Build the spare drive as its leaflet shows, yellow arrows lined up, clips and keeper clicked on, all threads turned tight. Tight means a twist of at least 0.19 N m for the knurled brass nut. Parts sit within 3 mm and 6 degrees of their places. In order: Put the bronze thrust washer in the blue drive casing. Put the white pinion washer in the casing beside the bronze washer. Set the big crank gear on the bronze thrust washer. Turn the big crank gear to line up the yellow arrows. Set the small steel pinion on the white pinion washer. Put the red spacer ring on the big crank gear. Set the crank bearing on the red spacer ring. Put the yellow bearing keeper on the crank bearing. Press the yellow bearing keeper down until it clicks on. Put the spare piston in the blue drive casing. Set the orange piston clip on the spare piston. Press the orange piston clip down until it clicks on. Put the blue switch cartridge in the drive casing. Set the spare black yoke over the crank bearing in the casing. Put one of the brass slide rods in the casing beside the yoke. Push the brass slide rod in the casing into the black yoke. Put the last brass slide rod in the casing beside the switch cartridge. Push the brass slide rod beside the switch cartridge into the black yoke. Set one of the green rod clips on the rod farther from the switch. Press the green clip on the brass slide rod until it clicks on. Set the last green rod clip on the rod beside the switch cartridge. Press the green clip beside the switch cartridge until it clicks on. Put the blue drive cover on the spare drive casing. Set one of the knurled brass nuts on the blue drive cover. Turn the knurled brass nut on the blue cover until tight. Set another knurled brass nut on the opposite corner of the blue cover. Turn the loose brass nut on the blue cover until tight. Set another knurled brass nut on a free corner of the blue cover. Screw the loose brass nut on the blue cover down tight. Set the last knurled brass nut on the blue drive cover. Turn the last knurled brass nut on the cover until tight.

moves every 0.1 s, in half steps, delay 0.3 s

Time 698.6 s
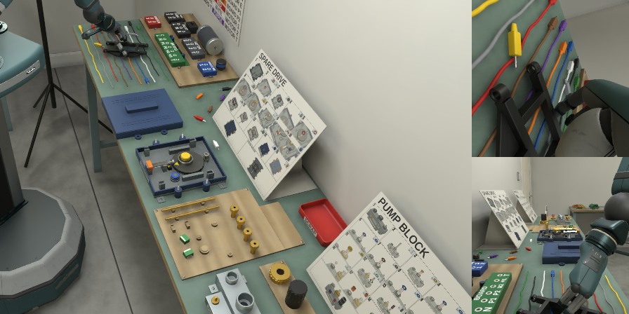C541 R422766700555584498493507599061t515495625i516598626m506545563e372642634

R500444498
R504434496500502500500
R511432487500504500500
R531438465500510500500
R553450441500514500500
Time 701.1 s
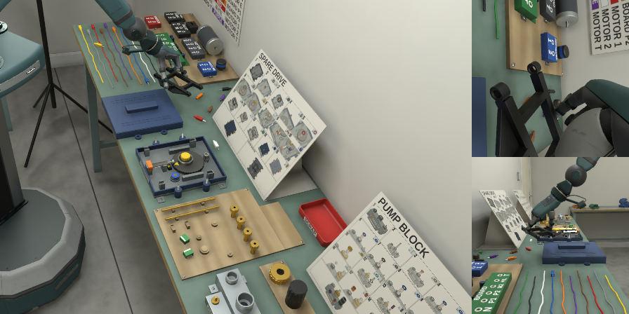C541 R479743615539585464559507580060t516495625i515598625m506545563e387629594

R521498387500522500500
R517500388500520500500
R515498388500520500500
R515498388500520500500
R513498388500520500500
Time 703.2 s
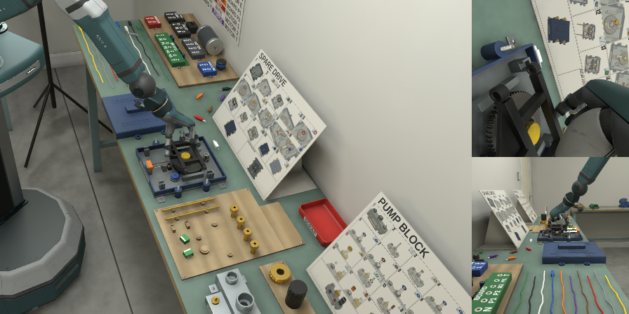C541 R491753540516585450590508543061t514495625i515598625m506545563e399640563

hold
hold
R500502500
R500506500
R500508500
R500510500498498500500
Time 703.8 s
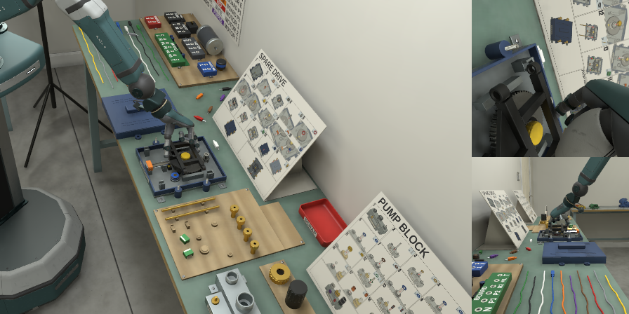C541 R490754540517585449590509544061t515495625i515598625m506545563e399640563

R500514500
R500518500500500500500
R500518500
R500516500
R500510500
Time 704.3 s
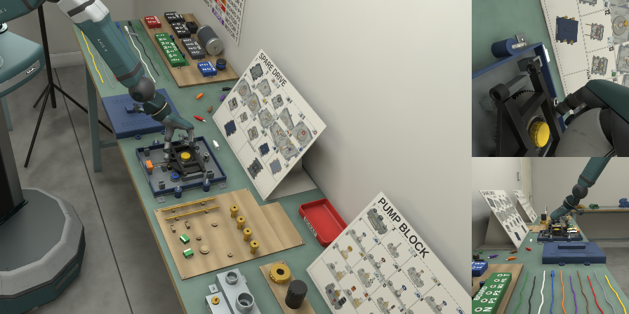C541 R490757540517584449589509544061t515495625i515598625m506545563e400642563

hold
hold
hold
hold
Rt500512502i500487502
Rt500504501i500496501
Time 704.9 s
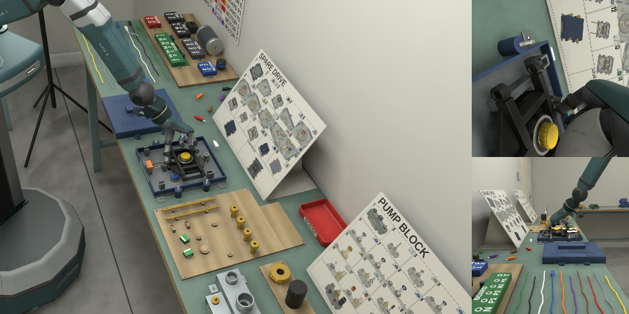C541 R490760540517584449589509544061t515495625i515598625m506545563e402644563

Rt500499500i500501500
Rt500497500i500503500
Rt500497499i500503499
hold
Ri500502500m500499504
Ri500502500m500500506
Rt500499500m500500506
Rm500500506
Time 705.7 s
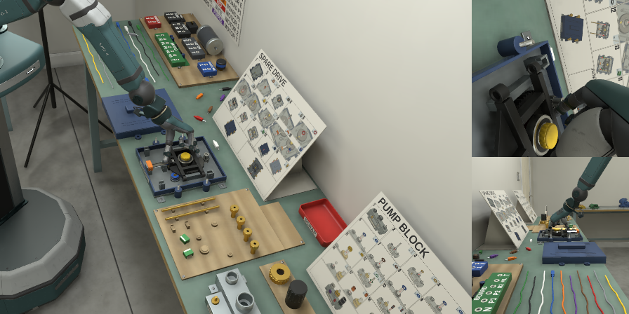C541 R490760540517584449589509544067t515491624i515601625m506545563e402644563

Rt500499500m500499505
hold
Rm500500502
hold
hold
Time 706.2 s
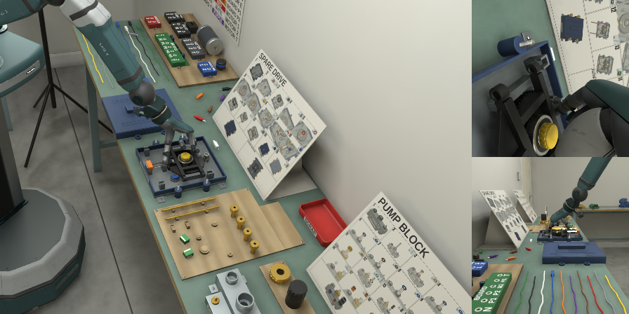C541 R490760540517584449589509544068t515490624i515603625m506543573e402644563

R500486500
R500472498502502500500
R501462490508510499500
R504462478516520500500t500506501i500494501
R509470465524532500500t500512501i500488501
R512480455532544499500t500513500i500487500
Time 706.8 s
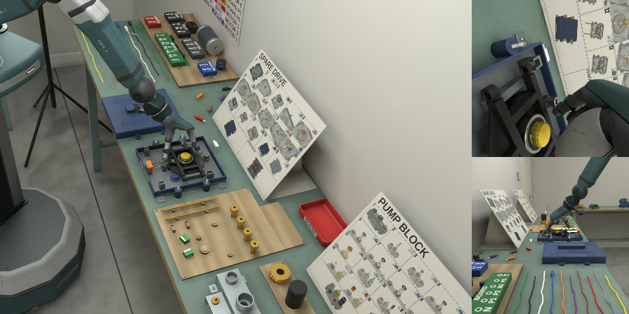C541 R490756539516585450591508542068t515490624i515603625m506544574e400641563

R514488442542558496500t500510500i500490500
R515492430548570493500t500510500i500489500
R515496422550576493500t500512500i500488500
R513498422549578491500t500510500i500489500
R511500423549578491500t500509500i500488500
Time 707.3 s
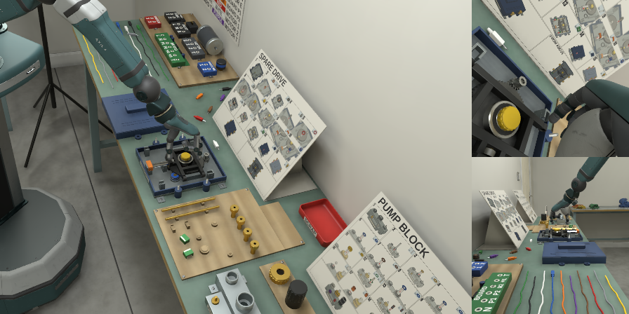C541 R493751530502596472600499506045t515505625i515587626m506544574e399641559

R508502421549580489500t500509500i500488500
R508504421547580489500t500509500i500489500
R507510423545578488500t500511500
R505524429541574488500t500503499i500494499
R504536439535564489500t501514496i502484495m500500498
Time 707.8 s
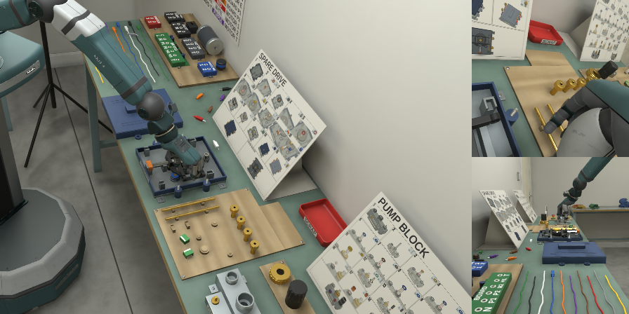C541 R496751511506598516579505439020t515520625i515568626m506544574e400648548

R502538460522540494500t500504499i500496499m500499500
R500534480510518497500t501512497i502491497m500500498
R499518492t500497502i499509503m500500501
R498506496i499508502
R498500498t499495502
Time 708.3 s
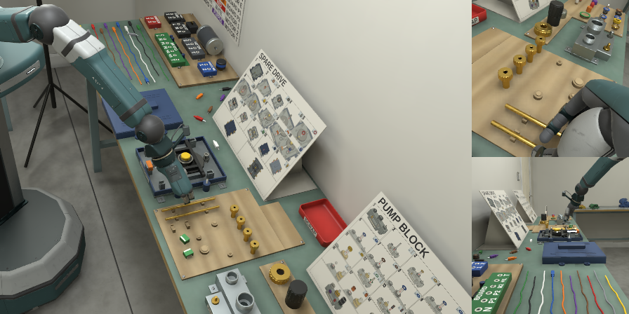C541 R498759498528589536540523411000t516534623i517554623m506543573e403660540

hold
R500502500
R500508500
R500514500
R498522500
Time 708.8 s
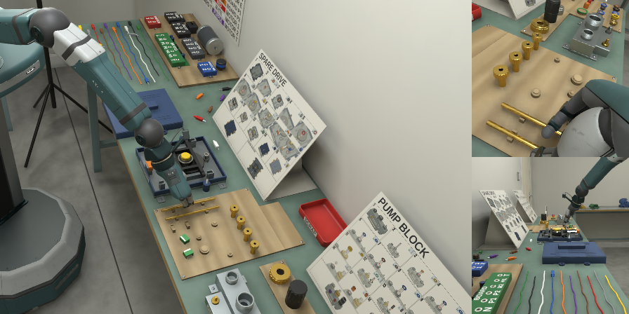C541 R498760498528589535539523411007t515531624i516562625m506544574e403660539

R498528500
R500526500
R500518500
R500510500
hold
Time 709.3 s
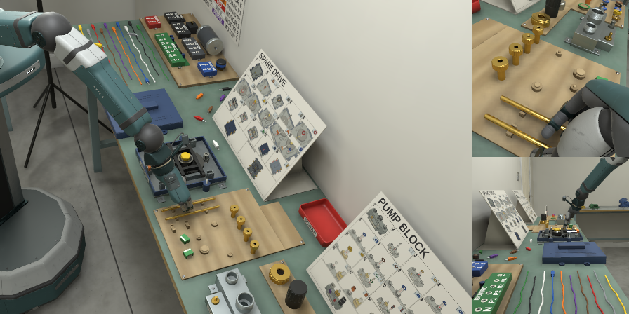C541 R498765498528589535539523411007t515531625i516562625m506544574e404663539

Ri499501500
Rt500506500i500496500
hold
Rt500506500i500496500
Rt500505500i500496500
Rt500505500i500496500
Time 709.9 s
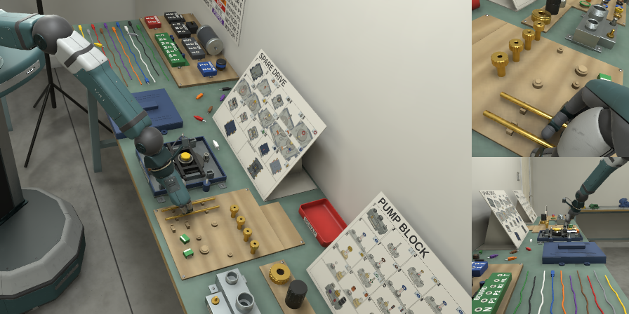C541 R498767498528589535540523411005t515532625i515561625m506544574e404665539

Rt500501500i500499500
Rt501506498i501495498m500500499
Rt501512495i502489495m500500497
Rt501515494i502486495
Ri502487495m500500497
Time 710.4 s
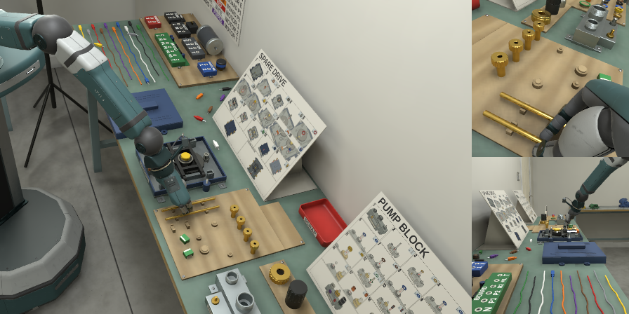C541 R498766498528589535539523411000t515538625i516557626m506544574e404665539

Rm500500497
Rm500500497
Rm500500497
R500498500
R500486500m500500497
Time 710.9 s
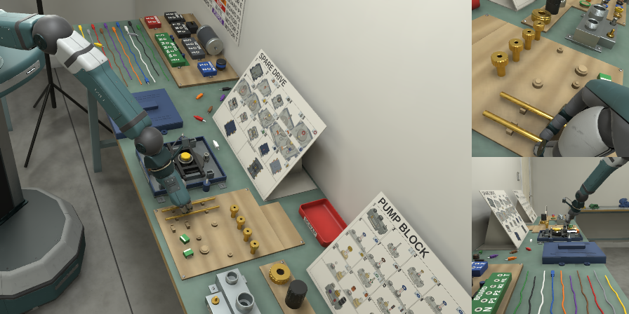C541 R498767498528589535539523411000t515539624i516556625m506544570e404665539

R498470502
R487450513m500500497
R471438531502502500500
R451444555506502501500
R437462574506502503500t503513495m500501498
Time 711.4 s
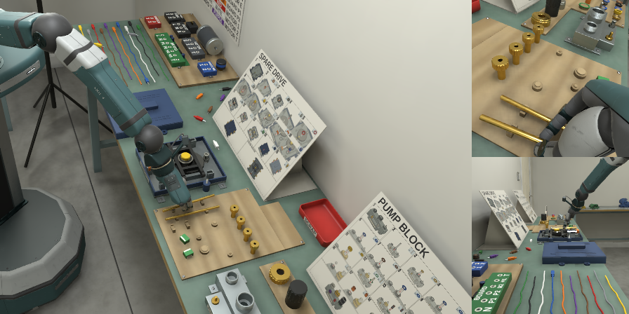C541 R497763498528589535539523411000t514539624i516556625m507544566e403660540

R430480583506500503500
R426490588509500505500
R424496590509500505500
R424500590509500505500
R426504590507498505500
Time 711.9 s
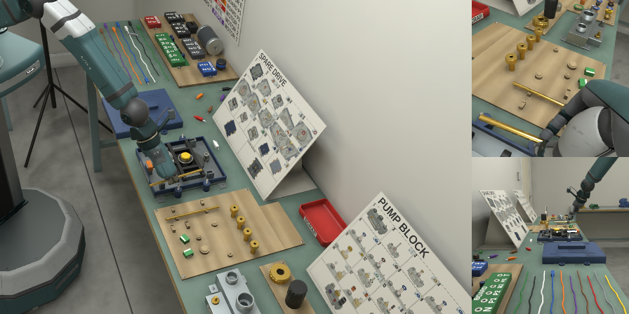C541 R483752514528588539538527412000t515539624i516556625m507545563e394639548

R428508589507498505500
R432516583507498505500
R441524574506498503500
R461528550504498504500
R480526526
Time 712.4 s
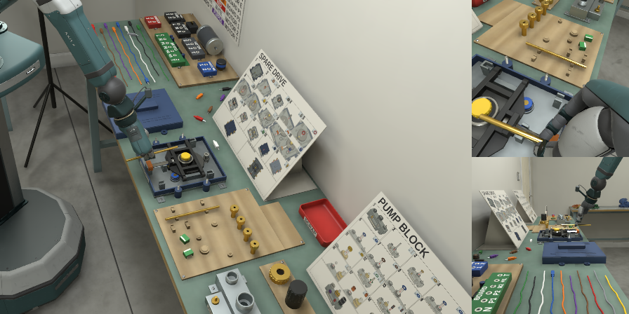C541 R465752534526586544537533413000t515539624i516556625m507545563e387630556

R493518511
hold
hold
hold
R502502500505504508500
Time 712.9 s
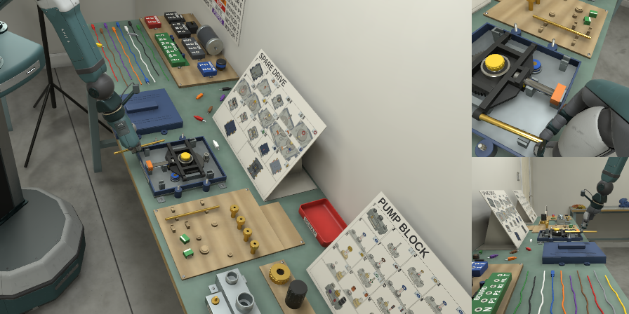C541 R456758545524585547538536415000t515539624i516556625m507545563e387628559

R504504500510508515500
R504506500512512519500
R504506500512512519500
R502508500507508513500
R502512502
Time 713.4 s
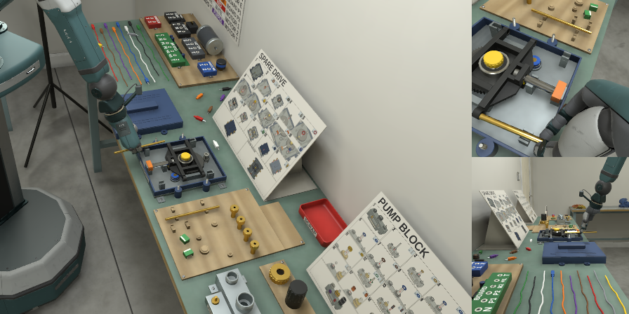C541 R456759546520585549533541415000t515539624i516556625m507545563e388629559

hold
R502502500
R500500498
hold
hold
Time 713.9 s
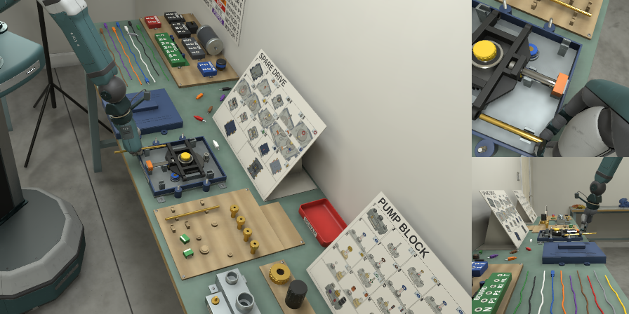C541 R457761546515584552524548416000t515539624i516556625m507545563e390632558

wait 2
R500500502
R502500502
R504500502
R504500502500498500500
R506500503
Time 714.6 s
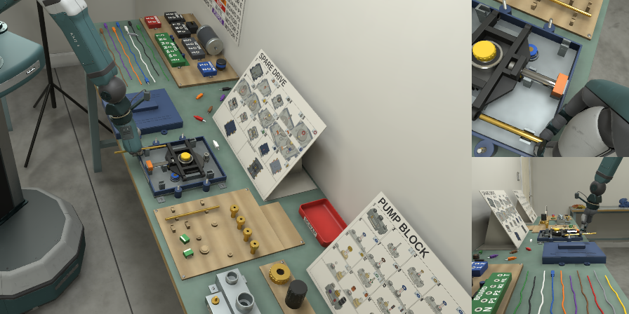C541 R457761546516584552524548416000t515539624i516556625m507545563e390632558

R506500503
R508500503
hold
hold
Rt503510497i502490496
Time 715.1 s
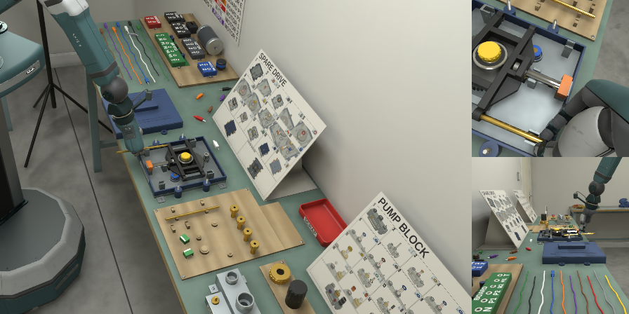C541 R458761547515584553525548416000t515539624i516556625m507545563e391632559

Rt501503499i501497499
Rt500499500i500501500
Rt500497500i499503500
Rt500496500i499504500
hold
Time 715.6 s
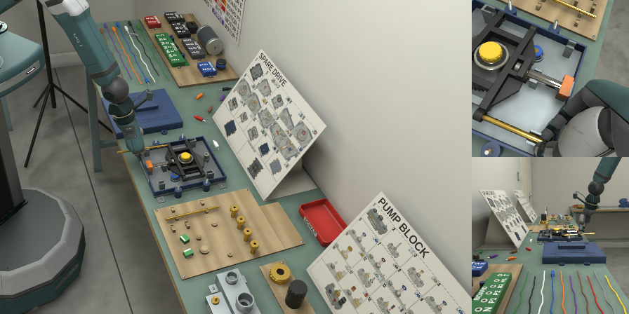C541 R459761547515584553525548416000t515539624i516556625m507545563e391633559

hold
Ri500501500
hold
hold
hold
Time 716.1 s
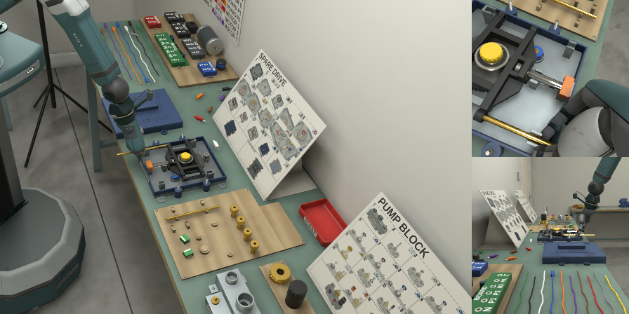C541 R459761547515584553525548416003t514534624i515561625m507545562e391633559

R500488500
R494476499
R471474493500502500500
R444480485500506500500t500499500i500499500m500500502
R421488475500512500500t500498500
R409494471500514500500i499500500m500499507
R417504476500514500500i500501500m500499504
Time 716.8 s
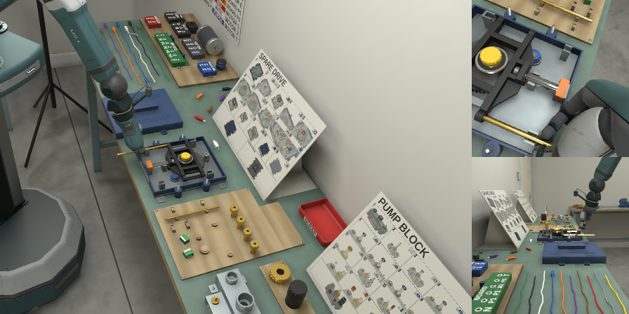C541 R455757546516584552524548416004t515534624i516561625m507545562e386628559

R440512482500510500500t501499500m500499507
R475522492m499500505
R504524500500498502500m499500505
R521518508500494502500
R529506511500494500500
